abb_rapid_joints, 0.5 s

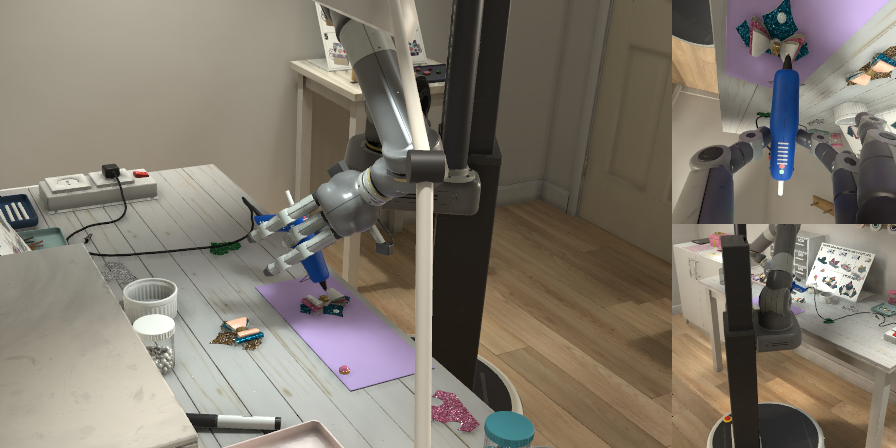R joints -64 43 41 93 -98 124 22, 205 474 883, 63 -42 -66, 55 83 0, 28, tips 0 -28 175, 30 100 174, 0 24 178, -30 94 176. Torso joints 613. Base. Camera 74 1805 1478, 5 -92 -39, -100 -8 4
MoveAbsJ [-64.0,43.4,40.6,93.2,-98.5,123.5,21.9], vmax, fine, tool0;
g_MoveTo 28.2;
Set_thumb [0.0,-27.7,175.5];
Set_index [30.3,100.4,174.4];
Set_middle [0.0,23.8,177.6];
Set_ring [-30.3,94.3,176.0];
Set_torso [613.0];
Set_base [0.0,0.0,0.0];

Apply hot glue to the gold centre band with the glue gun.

MoveAbsJ [-44.0,43.6,48.1,91.9,-83.9,116.3,37.1], vmax, fine, tool0;
g_MoveTo 13.4;
Set_thumb [0.0,-5.3,167.6];
Set_index [30.3,100.3,174.5];
Set_middle [0.0,-9.7,162.3];
Set_ring [-30.3,94.3,175.9];
